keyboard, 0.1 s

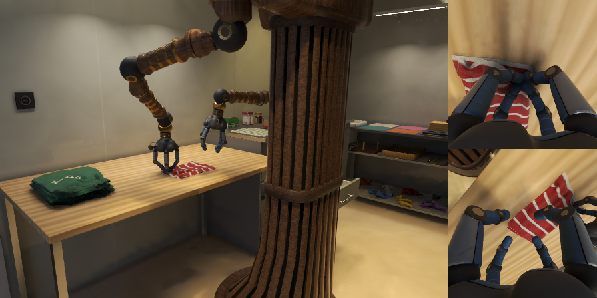R -70 375 1691, -20 98 -1, -75 -15 64, 76, tips 0 -48 179, 47 0 179, 0 48 179, -48 0 179. L -315 500 1689, 1 100 -1, -99 1 -14, 7, tips 0 15 173, 11 1 171, -1 -12 171, -11 0 171. Base. Camera 1319, 0 22 98, 100 0 0

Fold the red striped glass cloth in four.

R> a8 f2 s4 e3 l1 x3 thumb 0 2 0 index -3 0 0 middle 0 -2 0 ring 4 0 0 L> r1 k2 l3 x7
